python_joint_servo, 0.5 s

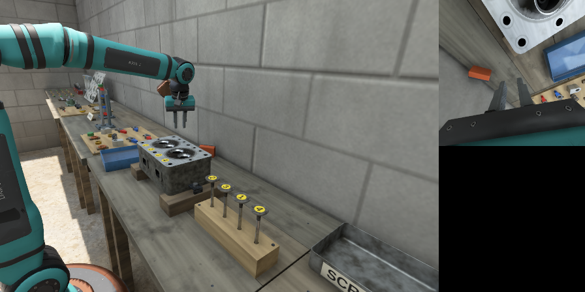R joints -7 -5 105 13 73 -62, 620 118 969, 10 23 -97, -91 41 0, 23. Camera 114 -705 1233, 62 70 -35, 76 -66 3
arm.servo_j([-0.125, -0.093, 1.835, 0.224, 1.268, -1.078])
arm.gripper.move(0.023)

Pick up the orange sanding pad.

arm.servo_j([-0.182, 0.011, 1.759, 0.043, 1.358, -1.334])
arm.gripper.move(0.046)
